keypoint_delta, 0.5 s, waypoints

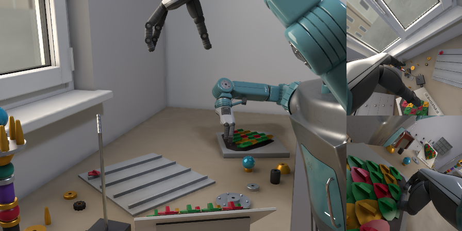R 201 441 1239, 3 99 -11, -8 -11 -99, 6, tips 18 32 102, 18 63 107, 7 44 74. L 13 48 761, 0 100 0, 100 0 6, 96, tips 15 12 123, 21 -106 124, 4 -106 125. Base. Camera 464, 0 26 97, 100 1 0

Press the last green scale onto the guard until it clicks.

R499512498503500504502499495t500496508i500500500m500500500 L499500500 B500501500
